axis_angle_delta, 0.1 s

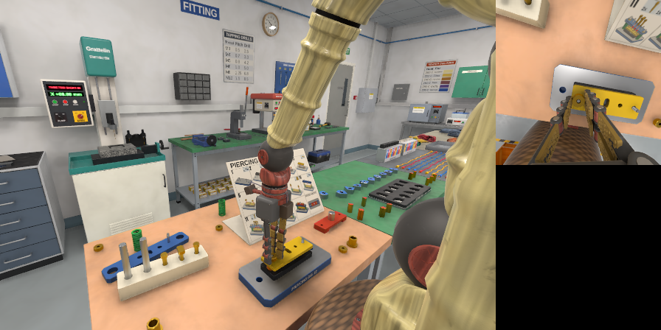R 366 29 89, 0 -1 -100, 37 -93 1, 26. Base. Camera -43 337 496, 83 -47 -29, -49 -87 1

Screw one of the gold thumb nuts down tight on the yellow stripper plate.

position: 0.0 0.0 0.0; rotation: -0.09 -0.09 -0.99 3.6; gripper: 4.1
base: 0.0 0.0 0.0
